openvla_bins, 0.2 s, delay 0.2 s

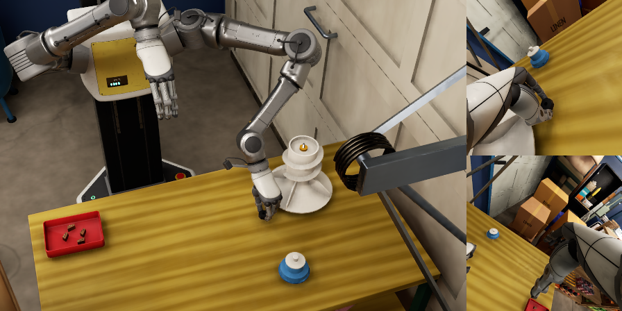R -170 -144 1584, -1 71 71, 33 67 -67, 104, tips 9 -10 133, 25 112 135, 7 113 135, -11 113 131. L 95 179 1969, -1 71 70, -53 -60 60, 12, tips 15 -30 134, 17 -69 135, 7 -48 71, -11 -44 63. Base. Camera 1544, 1 -71 -70

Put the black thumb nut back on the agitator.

128 128 128 128 128 128 255 128 128 128 128 128 128 128 128 128 128 128 128 134 100 108 128 137 137 0 128 128 128 128 128 128 128 128 128 128 127 127 128 128 128
